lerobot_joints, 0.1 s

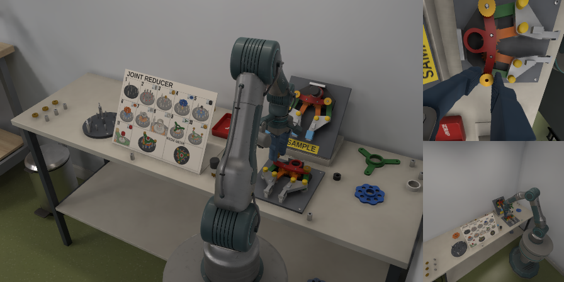R joints -20 25 112 3 47 -68, 474 172 927, -8 1 -100, -99 7 8, 25. Torso joints 143. Base. Camera -572 -524 1911, 59 56 -59, 66 -75 -5
{"j1.pos": -20.2, "j2.pos": 24.8, "j3.pos": 112.0, "j4.pos": 2.6, "j5.pos": 47.3, "j6.pos": -67.8, "grip.pos": 28, "t1.pos": 143.4, "forward.pos": 0.0, "left.pos": 0.0, "turn_left.pos": 0.0}

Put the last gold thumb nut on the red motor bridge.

{"j1.pos": -20.2, "j2.pos": 25.2, "j3.pos": 112.3, "j4.pos": 2.6, "j5.pos": 46.6, "j6.pos": -67.8, "grip.pos": 0, "t1.pos": 143.4, "forward.pos": 0.0, "left.pos": 0.0, "turn_left.pos": 0.0}
